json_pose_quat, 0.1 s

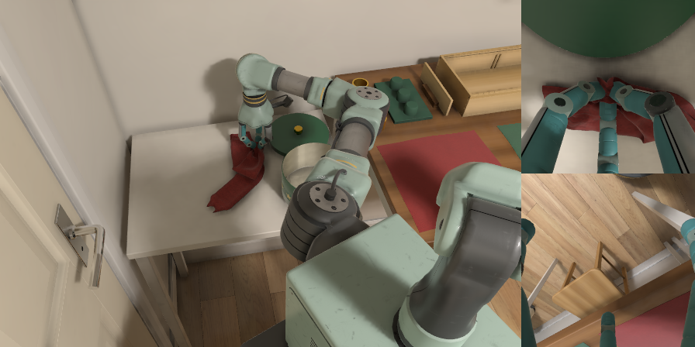R 379 60 154, 0 0 -100, 0 100 0, 142, tips 0 -82 147, 71 41 147, -71 41 147. L 191 693 28, 0 0 -100, 36 -93 0, 3, tips 0 9 148, 8 -6 148, -9 -5 146. Base. Camera -197 -73 884, 30 58 -75, 87 -50 -4
{"right": {"position": [0.379, 0.060, 0.154], "rotation": [0.001, 0.000, -1.000, 0.001], "gripper": 0.142, "thumb": [0.000, -0.082, 0.147], "index": [0.071, 0.041, 0.147], "middle": [-0.071, 0.041, 0.147]}, "left": {"position": [0.191, 0.693, 0.028], "rotation": [0.002, 0.983, 0.182, -0.001], "gripper": 0.003, "thumb": [0.000, 0.009, 0.148], "index": [0.008, -0.006, 0.148], "middle": [-0.009, -0.005, 0.146]}, "base": [0.000, 0.000, 0.000]}

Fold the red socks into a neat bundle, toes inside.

{"right": {"position": [0.379, 0.059, 0.154], "rotation": [0.001, 0.000, -1.000, 0.000]}, "left": {"position": [0.181, 0.686, 0.058], "rotation": [0.002, 0.982, 0.190, 0.000], "gripper": 0.011, "thumb": [0.000, -0.010, 0.137], "index": [-0.016, 0.009, 0.132], "middle": [0.011, 0.006, 0.133]}}
